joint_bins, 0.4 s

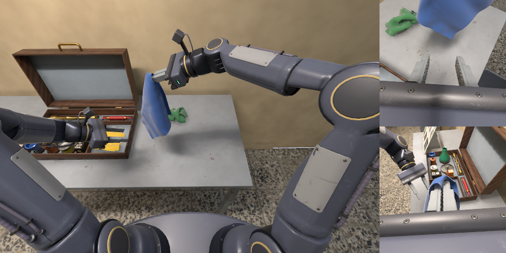R joints -14 32 15 83 41 44 -88, 512 123 462, 13 90 -42, 99 -11 7, 2. L joints 15 24 -23 109 54 60 -135, 451 271 238, 38 -69 -61, -88 -48 0, 44. Torso joints 593. Base. Head 0 52. Camera 49 1 801, 62 0 -79, 0 -100 0

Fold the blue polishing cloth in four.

112 126 108 110 89 166 162 0 128 128 128 128 128 128 128 101 128 128 128 128 128 128
